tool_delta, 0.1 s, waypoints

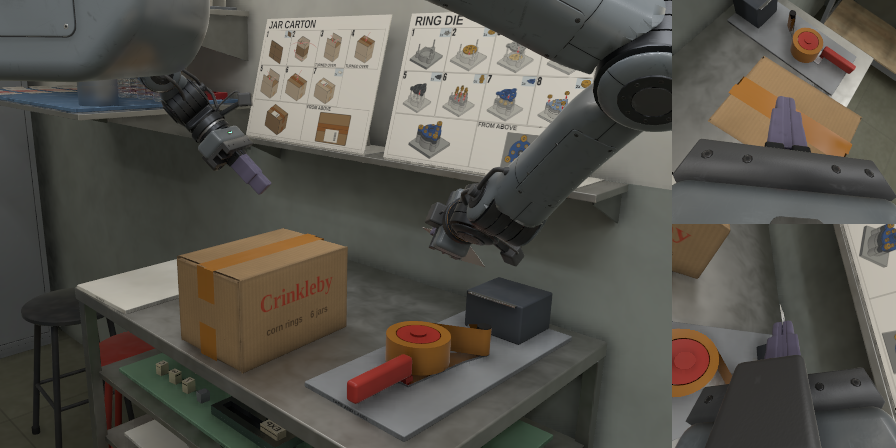R 179 294 1050, -10 37 92, 39 -84 38, 0. L -135 244 1177, 68 69 -23, -31 0 -95, 0. Base. Camera 525, 0 26 97, 100 -1 0

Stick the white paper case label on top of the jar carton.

R527504492500499501499 L500500500500500500501 B500500500
